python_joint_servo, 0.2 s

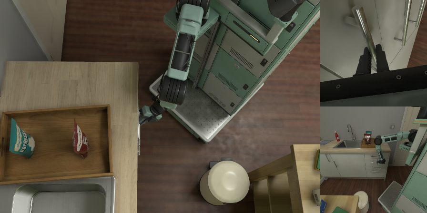R joints -31 96 -3 104 36 -60 -50, 643 -34 651, 71 -21 -67, -51 51 -69, 11. Torso joints 791. Camera 957 336 2313, -26 -20 -94, -70 72 4
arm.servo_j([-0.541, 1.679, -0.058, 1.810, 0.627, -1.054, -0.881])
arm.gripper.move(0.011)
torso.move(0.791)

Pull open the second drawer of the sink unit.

arm.servo_j([-0.591, 1.683, -0.009, 1.828, 0.685, -1.079, -0.887])
arm.gripper.move(0.000)
